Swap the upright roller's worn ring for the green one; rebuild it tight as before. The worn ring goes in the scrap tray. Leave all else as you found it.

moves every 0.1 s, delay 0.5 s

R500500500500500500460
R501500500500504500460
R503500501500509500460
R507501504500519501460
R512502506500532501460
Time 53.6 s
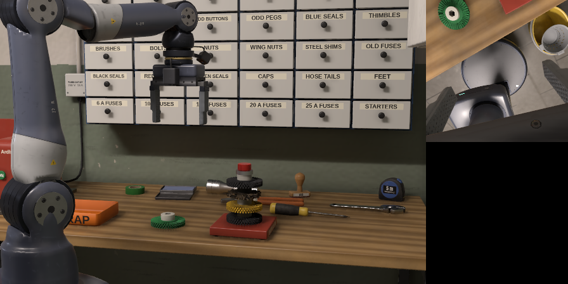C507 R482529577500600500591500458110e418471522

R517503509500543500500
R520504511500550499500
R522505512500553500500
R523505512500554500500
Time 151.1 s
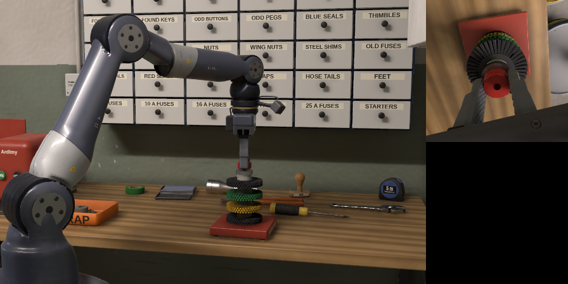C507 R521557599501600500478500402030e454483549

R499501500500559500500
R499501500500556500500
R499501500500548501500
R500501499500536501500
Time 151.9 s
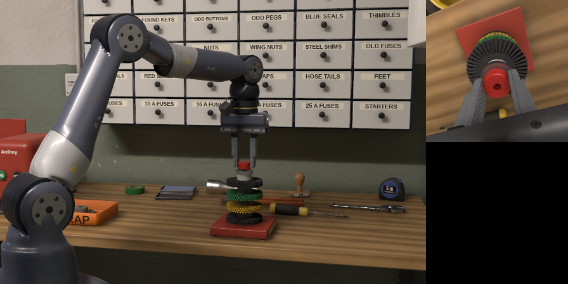C507 R521557599501600500404501528030e454483549

hold
hold
R499500499
R499500499500498500500
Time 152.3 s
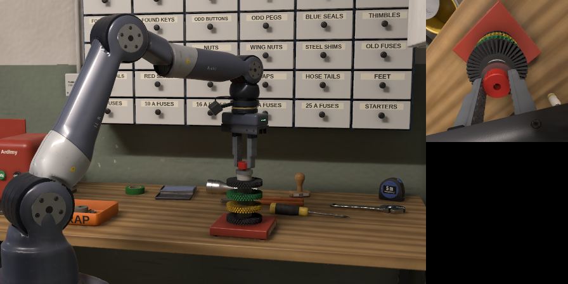C507 R520557599500600500424500566030e454483549

R499499499500487500500
R500499499500472500500
R500499499500457500500
R500499500500446500500
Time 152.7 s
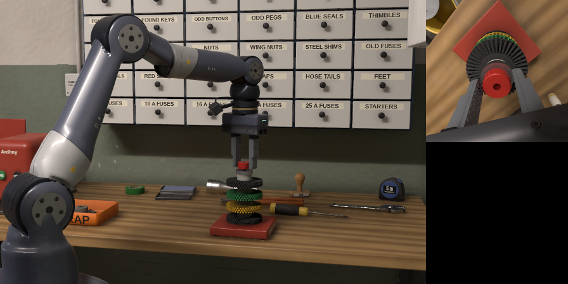C507 R521558599500600500425500566040e454484549

R500499500500441500500
R500500499500440501500
R499500499500440501500
R499499500501440500500
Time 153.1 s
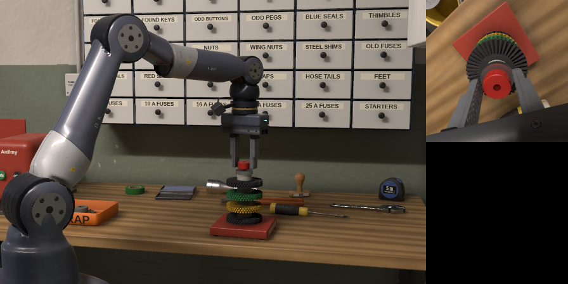C507 R520558599500600500416500555040e454483549

R500499500501440500500
R500499499500440500500
R500499499500441500500
R499499499500440500500
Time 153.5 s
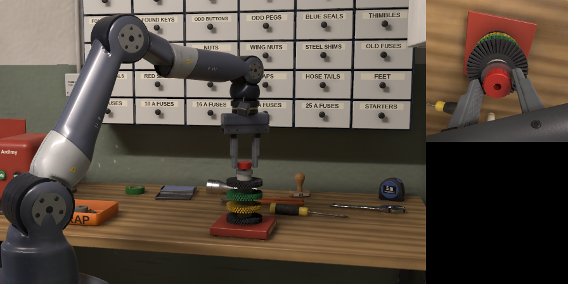C507 R521558599500600500405500468040e454484549

R500499499500441500500
R500499500501441500500
R500500500501440500500
R500500499500441500500
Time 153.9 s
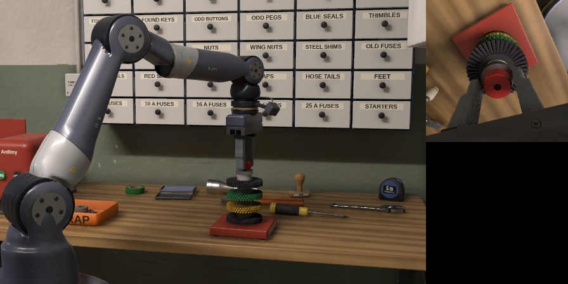C507 R521558599500600500466500406040e454484549

R500499499500441500500
R499499499500440500500
R499499499500440500500
R500499500500441500500
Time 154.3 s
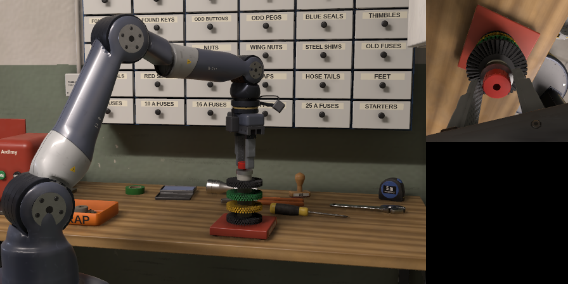C507 R521557599500600500553500415040e454484549

R500499500500441500500
R500499500500441500500
R500499499501440500500
R500500499501440500500
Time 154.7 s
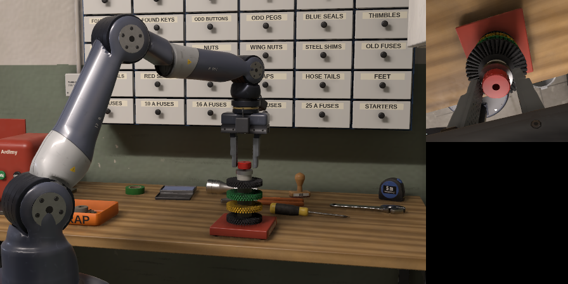C507 R521557599500600500599500488040e454484549

R500500499500441500500
R499499500500443500500
R499499500501452500500
R500499499501464500460
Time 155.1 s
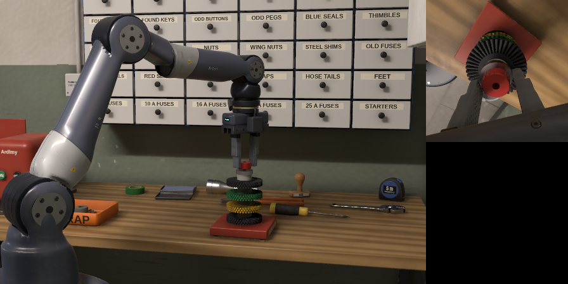C507 R521557599500600500572500570040e455484549

R500499499500480500500
hold
hold
R500499499500503500500
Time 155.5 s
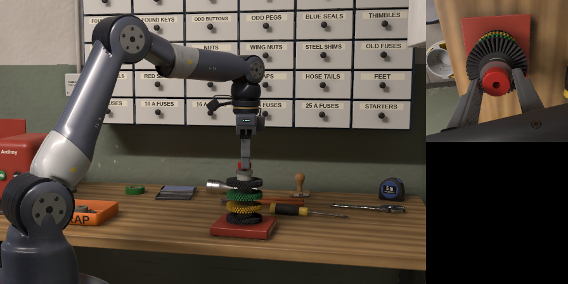C507 R521557599500600499501501600040e455484549

R500499499500514500500
R500499499500528500500
R500500499500543500500
R500500499499553500500
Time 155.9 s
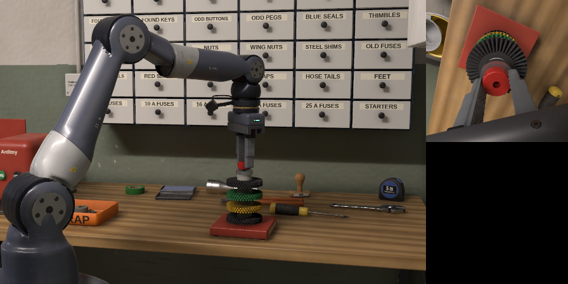C507 R521557599500600500458500591030e455484549

R500500500499559500500
R500500500499559500500
R500500500499559500500
R500500501499559500500
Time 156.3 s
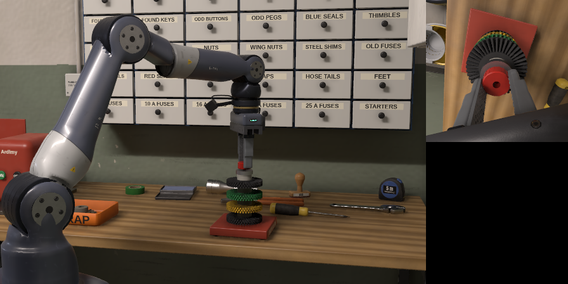C507 R521557599500600500479500598030e455484549

R500500501499560500500
R500500501499559500500
R501500501499560500500
R501500501500559500500
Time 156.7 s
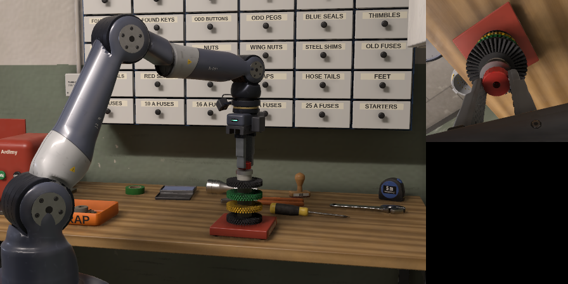C507 R521557599500600500559500581030e455484549

R501500501500558500500
R502500501500560500500
R502500501500560500500
R502500501500560500500
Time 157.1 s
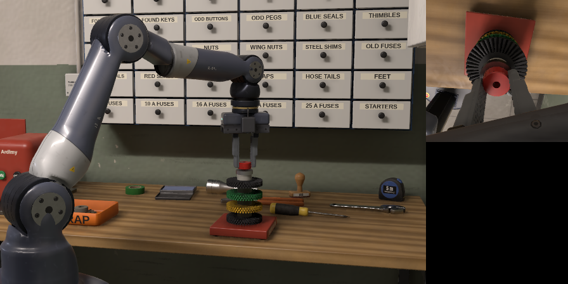C507 R521557598500600500600500505030e454483549

R503500501500560499500
R503500500500559499500
R503500500500559499500
R503500500499559499500
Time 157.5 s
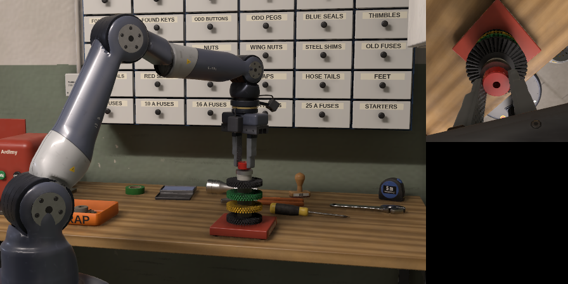C507 R520557598500600500567500425030e454484549

R503500499499560500500
R502500499499559500500
R502500499499559500500
R502500498499560500500
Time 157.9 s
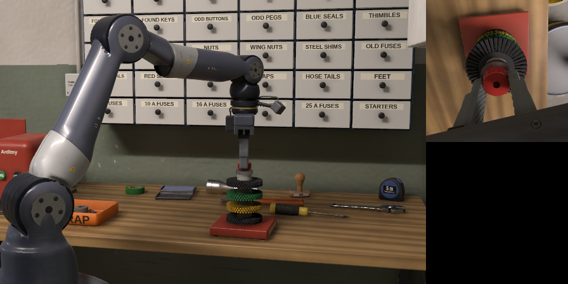C507 R520557599499600500494500400030e454484549

R502500498499560500500
R501500498499559500500
R501500498499549501500
R501500498499537501500
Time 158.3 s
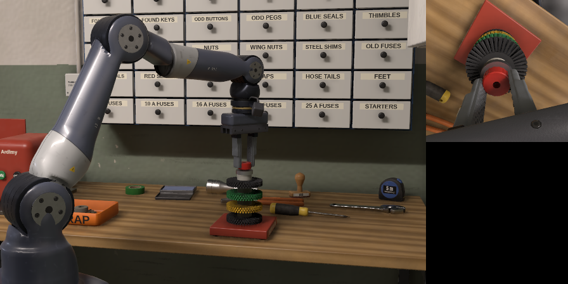C507 R520557599500600501419500442030e454484549

R500500498499520501500
hold
hold
R500499499499500500510
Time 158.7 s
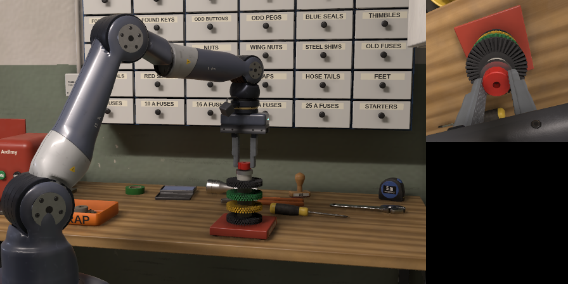C507 R521557599501600501407500536030e454483549

hold
R500500499
hold
R499500499500497501500
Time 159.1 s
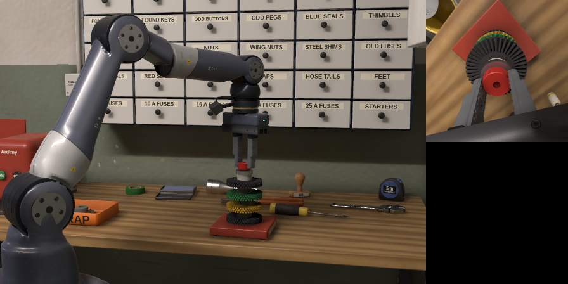C507 R521557599500600500425500566030e454484549

R499499499500486500500
R500499499501472500500
R499499500501457500500
R500500499500447500500
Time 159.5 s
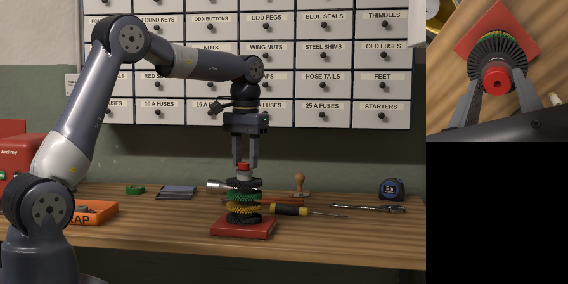C507 R521557599501600500425501566040e455484549

R500499499500441500500
R500499499500440500500
R499500500500440500500
R499500500500441500500
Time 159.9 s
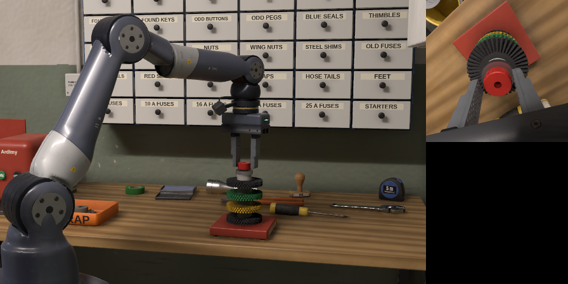C507 R521557599500600500413500548040e455484549

R499499499501440500500
R500499499501440500500
R500499499500440500500
R500500500500440500500
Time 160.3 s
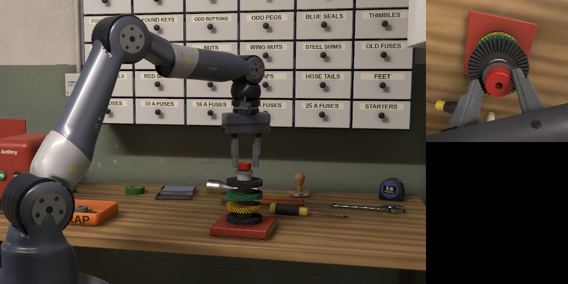C507 R521557599500600500406500467040e455484549

R499500500500440500500
R499500499500441500500
R499499499500439500500
R500499499500440500500
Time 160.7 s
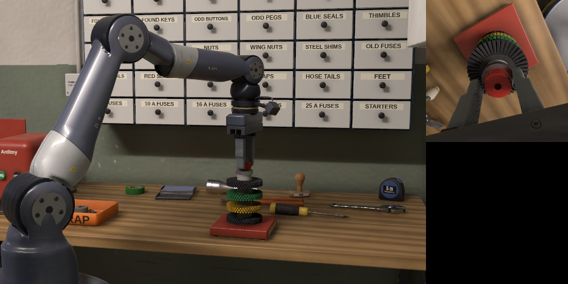C507 R521557599500600500466501406040e454484549

R500499499500441500500
R500500499500440500500
R500500500500440500500
R499499500500441500500
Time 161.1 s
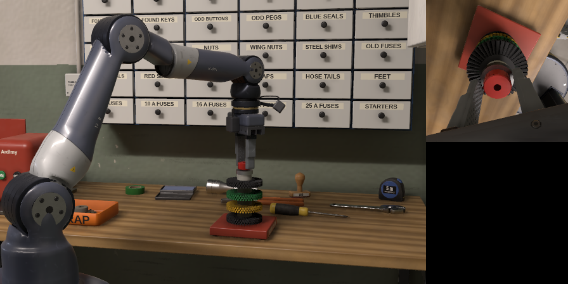C507 R521558599500600500542500409040e454484549

R499499500500441500500
R500499499501441500500
R500500499501441500500
R499500499500440500500
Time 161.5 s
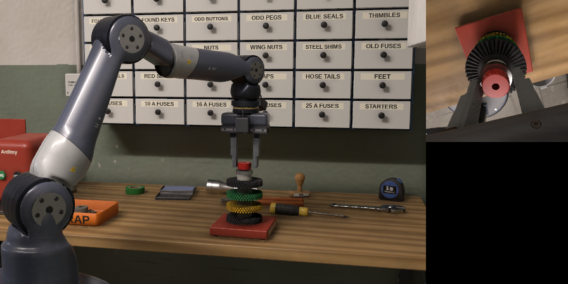C507 R521557599500600500597500477040e455484549

R499499499500440500500
R500499500500443500500
R500499499500451500500
R499500499500464500460
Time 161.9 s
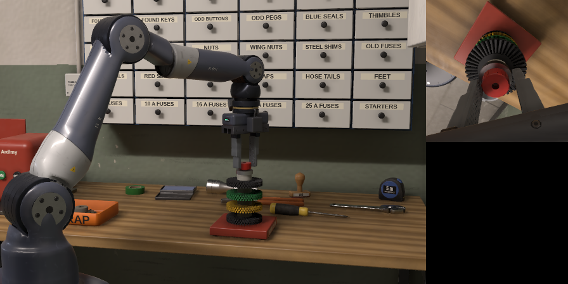C507 R521557599500600500579500561040e455484549

R500500499501480500500
R500499500
hold
R500499499500503500500
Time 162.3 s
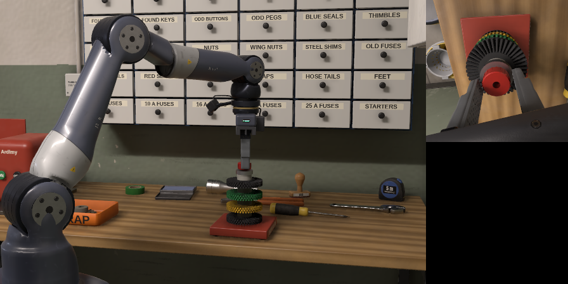C507 R521557599500600500491500600040e455484549

R500499499500514500500
R500499499500528500500
R500499499500543500500
R500499499500553500500
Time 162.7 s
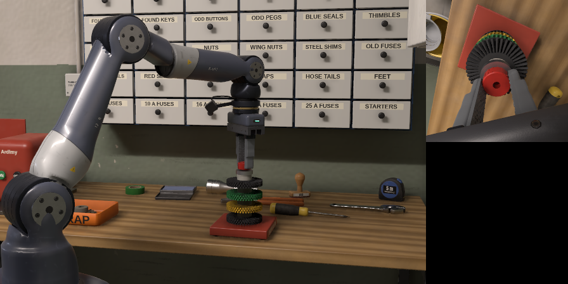C507 R521558599500600500458500591030e455484549

R500499500500558500500
R500499500499560500500
R500499500499560500500
R500499500499560500500
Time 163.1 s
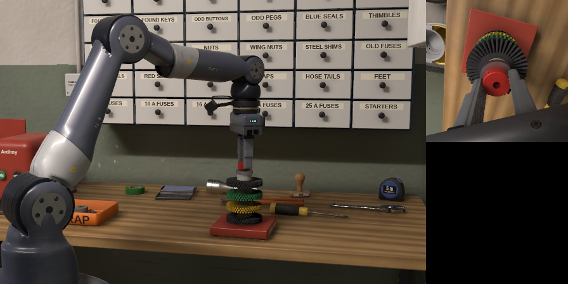C507 R521558599500600500479500598030e455484549

R500499501500558500500
R501499501500560500500
R501499501500560500500
R501499501500560500500
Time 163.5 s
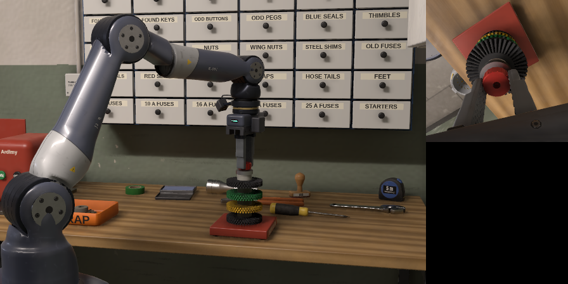C507 R521558599500600500549500587030e455484549

R501499501500560500500
R502499501500559500500
R502499501500560500500
R502499501500560500500
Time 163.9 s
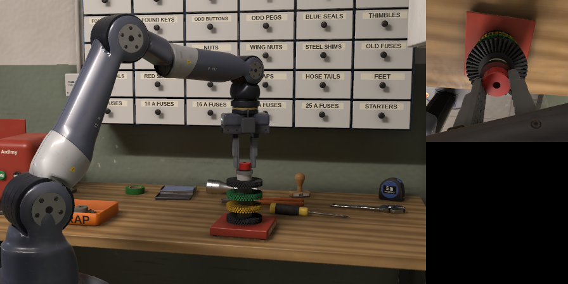C507 R521558598500600500600500506030e454484549

R502499500500560499500
R502499500500560499500
R502499500500558499500
R502499500499560499500
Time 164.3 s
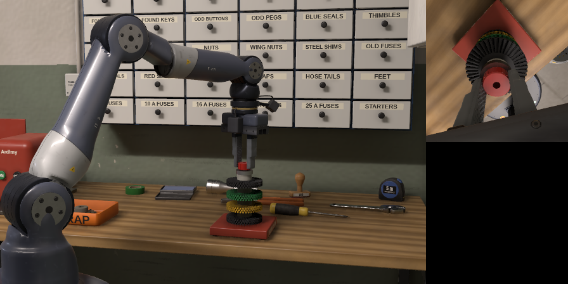C507 R520558598500600500575500433030e454484549

R502499499499560499500
R502499499499560499500
R502499499499559500500
R502499499499561500500
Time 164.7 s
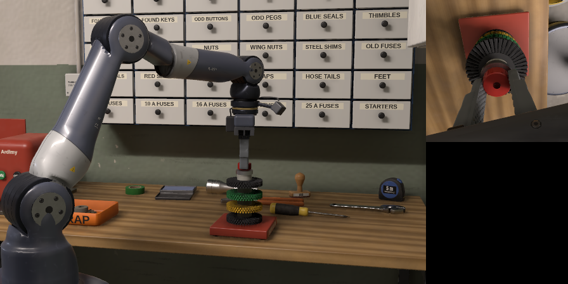C507 R520558599499600500484500401030e455484549

R501499499499560500500
R501499499499558500500
R501499499499549500500
R501499499499536500500
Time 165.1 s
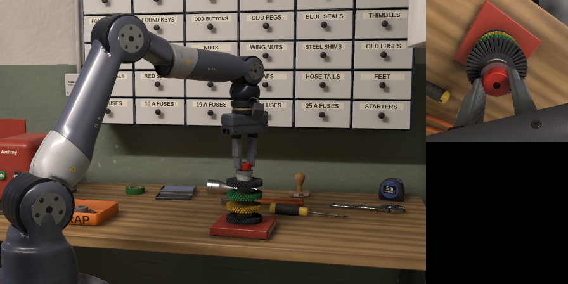C507 R520558599500600501413500450030e454484549

R501499499500520500500
R501499499500507500500
hold
R501499499500500500500
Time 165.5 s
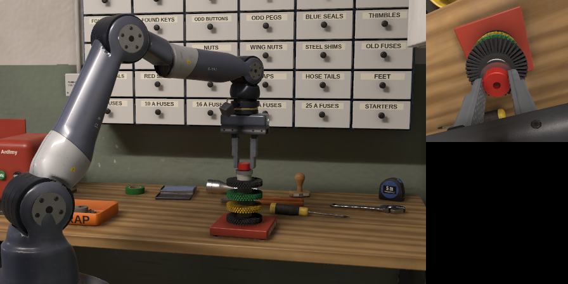C507 R521558599500600500407500536030e454484549

R501499499500500500510
hold
hold
hold
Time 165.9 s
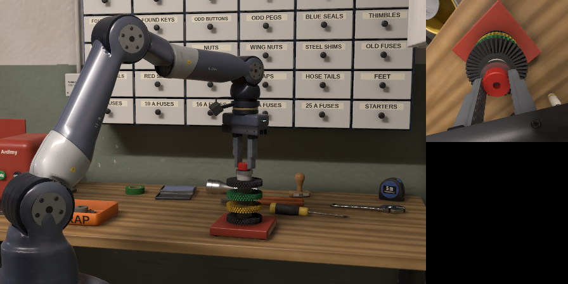C507 R521558599500600500425500566030e455484549

R499500499500497500500
R499500499500486500500
R499499500500472500500
R499499500500457500500
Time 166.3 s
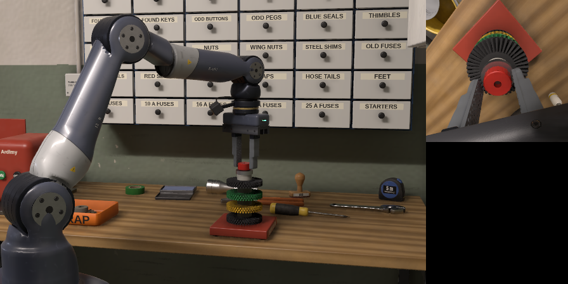C507 R521558599500600500425500566040e455484549

R500500499500446500500
R500500499501442500500
R499499499501441500500
R499499499500440500500
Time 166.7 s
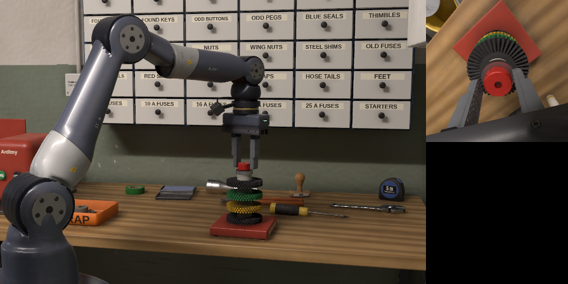C507 R521558599500600500419500559040e455484549

R500499500500442500500
R500500500500441500500
R499500499500440500500
R499499499500440500500
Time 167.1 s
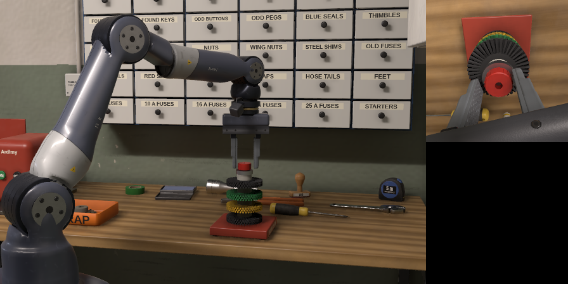C507 R521558599500600500400500500040e455484549

R500499500500440500500
R500499500500440500500
R499500499500441501500
R499499499500440501500
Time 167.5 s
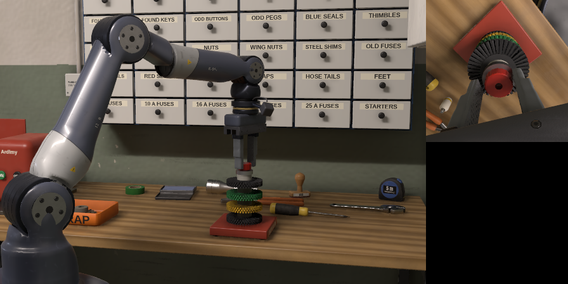C507 R521558599500600500437500423040e455484549

R500500499500440500500
R500500499501441500500
R500499500501440500500
R500499499500440500500
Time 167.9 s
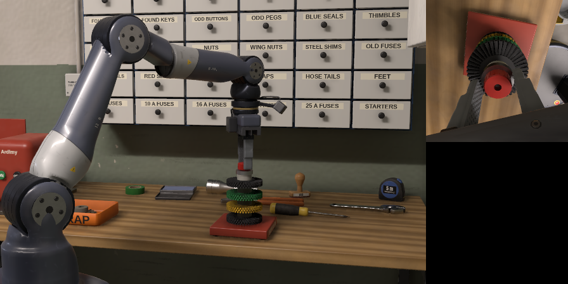C507 R521558599500600500522500402040e455484549

R499499499500440500500
R499500500500440500500
R500499500501441500500
R500499499501441500500
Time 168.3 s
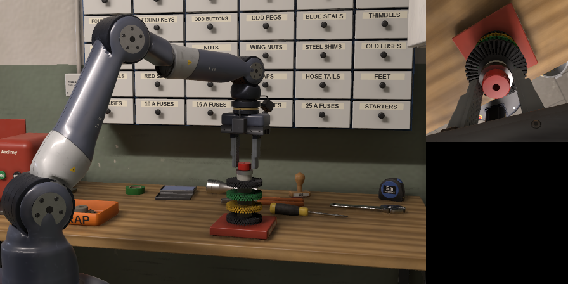C507 R521558599500600500594500465040e455484549

R500499499500440500500
R499500499500440500500
R499500500501442500500
R500499499501451500500
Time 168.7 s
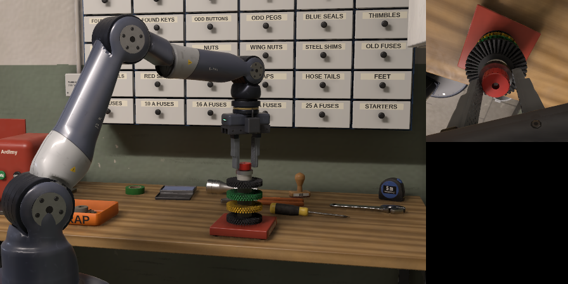C507 R521558599500600500585500553040e455484549

R500499499500464500460
R500500499500480500500
R499500500500493500500
hold
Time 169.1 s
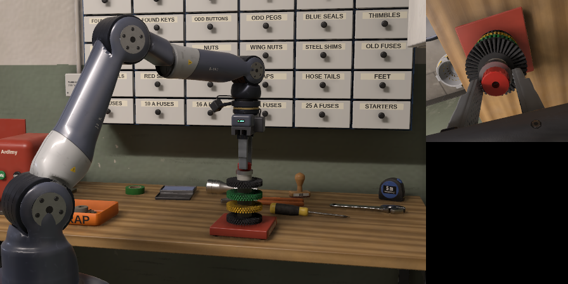C507 R521558599500600500524501597040e455484549

R499500499500503500500
R499500499500514500500
R499500499500528500500
R499500499500543500500
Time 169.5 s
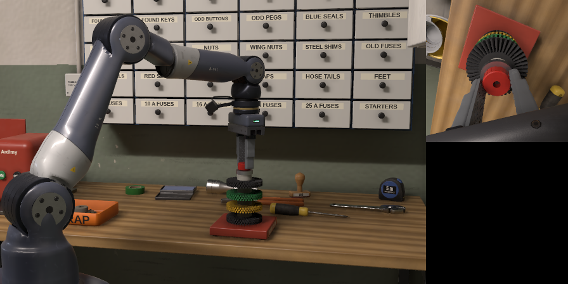C507 R521558599500600500459500591031e455484549

R499500499500553500500
R499500500499558500500
R499500500499559500500
R500500500499560500500
